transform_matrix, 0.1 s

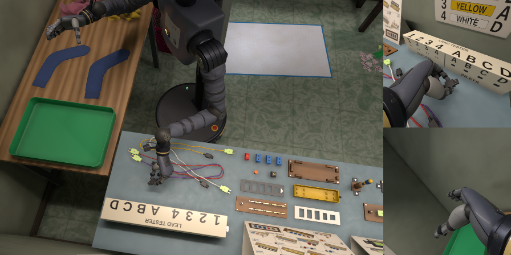R 536 -170 432, 57 82 -6, 80 -53 28, 96, tips 15 -12 123, 21 106 124, 4 106 125, -13 107 122, -28 104 102. L 490 462 91, 64 7 -77, 13 -99 1, 7, tips 15 -31 124, 15 -61 125, 7 -45 62, -10 -43 56, -22 -42 51. Base. Camera 522 787 1383, -22 -33 -92, -86 52 2
right matrix: -0.200 0.798 0.569 0.536 0.204 -0.534 0.821 -0.170 0.958 0.280 -0.056 0.432; gripper: 0.096; thumb: 0.015 -0.012 0.123; index: 0.021 0.106 0.124; middle: 0.004 0.106 0.125; ring: -0.013 0.107 0.122; little: -0.028 0.104 0.102
left matrix: 0.760 0.129 0.637 0.490 0.109 -0.991 0.072 0.462 0.640 0.015 -0.768 0.091; gripper: 0.007; thumb: 0.015 -0.031 0.124; index: 0.015 -0.061 0.125; middle: 0.007 -0.045 0.062; ring: -0.010 -0.043 0.056; little: -0.022 -0.042 0.051
base: 0.000 0.000 0.000

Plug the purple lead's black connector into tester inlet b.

right matrix: -0.200 0.798 0.568 0.536 0.203 -0.534 0.821 -0.170 0.958 0.280 -0.055 0.432
left matrix: 0.734 0.283 0.618 0.498 0.226 -0.959 0.170 0.462 0.640 0.015 -0.768 0.091; gripper: 0.000; thumb: 0.017 -0.051 0.117; index: 0.019 -0.043 0.118; middle: 0.006 -0.045 0.062; ring: -0.010 -0.044 0.055
base: 0.000 0.000 -0.001
